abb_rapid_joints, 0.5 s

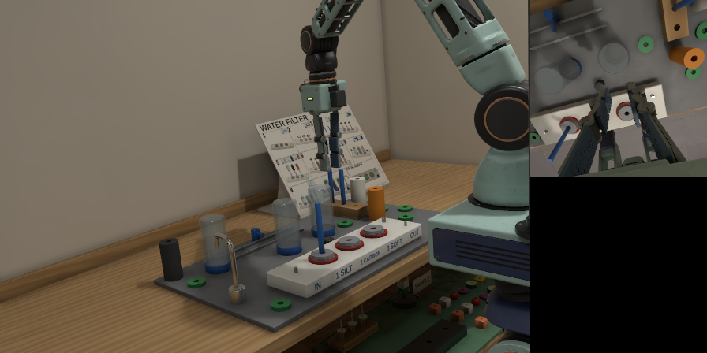R joints -16 24 -30 103 14 57 -19, 494 -66 1065, 0 0 -100, -1 -100 0, 27. Torso joints 418. Base. Camera -394 953 1353, 72 -66 -22, -69 -72 -11
MoveAbsJ [-15.7,23.7,-29.6,103.3,13.5,56.8,-18.7], vmax, fine, tool0;
g_MoveTo 26.7;
Set_torso [417.8];
Set_base [0.0,0.0,0.0];

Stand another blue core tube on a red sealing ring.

MoveAbsJ [0.4,38.4,-27.5,81.5,18.2,64.1,-30.0], vmax, fine, tool0;
Set_base [-0.2,0.0,0.0];
